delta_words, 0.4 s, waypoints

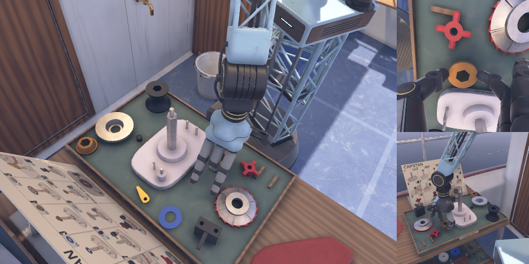R 114 643 418, 0 100 0, -52 0 -85, 50, tips 0 -38 176, 30 102 174, 0 35 178, -30 102 174. Camera 699, 5 79 61, 100 -7 0

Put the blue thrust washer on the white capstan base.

R left 1 down 8 away 1 tipaway 0 close 15t500519495i500506495m500471491r500506495
